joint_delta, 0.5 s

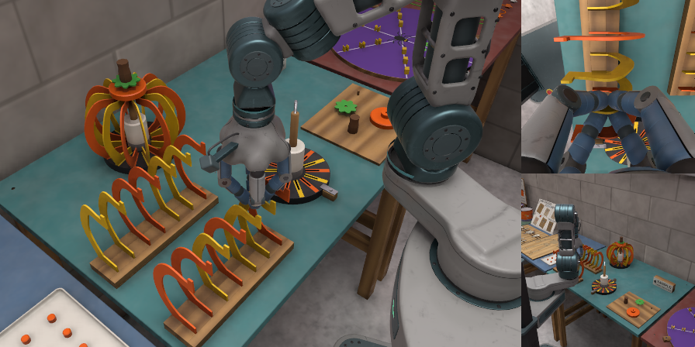R joints 43 -68 -4 129 0 56 90, 429 -2 162, 0 0 -100, 41 -91 0, 7, tips 0 -12 158, 12 0 158, 0 14 158, -14 0 158. Torso joints 579. Base. Camera 249 542 748, 22 -70 -69, -95 -30 1

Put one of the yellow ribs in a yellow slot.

R494507463461499576499493t500514493i483500488m500481489r521500488 B500500500
